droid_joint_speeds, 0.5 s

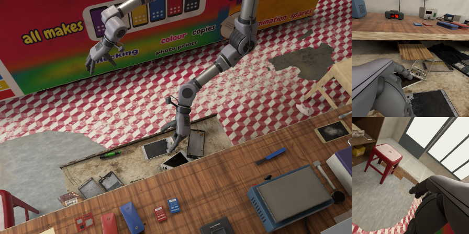R joints 33 -17 45 154 44 -162, 622 26 103, 0 0 -100, 100 0 0, 96, tips 15 -12 123, 26 105 124, 5 106 125, -16 106 122, -40 102 103. L joints -1 14 64 -41 -39 138, 474 483 56, 63 -2 -78, 5 -100 6, 61, tips 15 5 124, 25 -98 125, 5 -44 74, -11 -40 66, -27 -38 60. Torso joints 583. Base. Camera 702 1049 1220, -22 -48 -85, -92 39 2

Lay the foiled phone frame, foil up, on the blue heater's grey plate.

[0.00, 0.00, 0.00, 0.00, 0.00, 0.00, 0.00, 0.000, 0.000, 0.000, 0.000, 0.000, 0.000, 0.000, 0.000, 0.000, 0.000, 0.000, 0.000, 0.000, 0.000, 0.000, 0.31, -0.04, -0.63, -0.37, 0.25, 0.36, 0.37, 0.000, 0.000, 0.000, 0.000, 0.000, 0.000, 0.000, 0.000, 0.000, 0.000, 0.000, 0.000, 0.000, 0.000, 0.000, 0.000, 0.000, 0.000, 0.000]
